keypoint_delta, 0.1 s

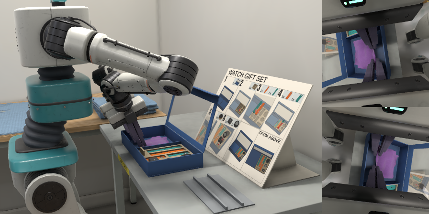R -87 420 1210, 27 90 33, 88 -37 30, 3. L -108 420 1271, 42 90 -10, -88 38 -30, 7. Base. Camera 447, -1 23 97, 100 4 0

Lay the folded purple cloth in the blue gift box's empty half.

R500500500491504497508496503 L499500500496503498506498502 B500500500
